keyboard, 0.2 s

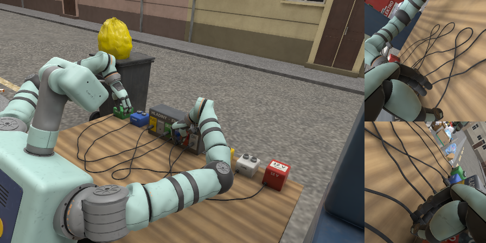R 36 518 914, 7 99 11, -84 0 54, 9, tips 13 26 104, 22 46 106, 5 49 105. L -201 426 965, 9 99 12, -77 0 64, 32, tips 13 -17 105, 21 -62 105, 5 -62 106. Base. Camera 575, 4 42 91, 99 -10 0

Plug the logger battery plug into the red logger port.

R> f1 w1 x9
